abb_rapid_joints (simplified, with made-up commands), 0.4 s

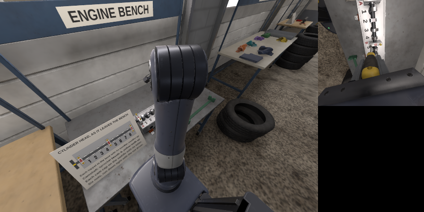R joints 34 16 88 -4 69 -133, 398 -250 338, 7 -13 -99, 98 17 5, 33. Torso joints 574. Base. Head -40 48. Camera 1 102 778, 51 -43 -74, -65 -76 0
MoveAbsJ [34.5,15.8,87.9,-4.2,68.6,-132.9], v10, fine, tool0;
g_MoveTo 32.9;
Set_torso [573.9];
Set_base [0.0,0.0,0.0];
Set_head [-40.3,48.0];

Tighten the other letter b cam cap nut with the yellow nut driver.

MoveAbsJ [34.7,16.1,87.6,-4.1,68.4,-129.7], v10, fine, tool0;
g_MoveTo 0.0;
Set_base [0.0,0.2,0.0];
Set_head [-40.2,48.0];
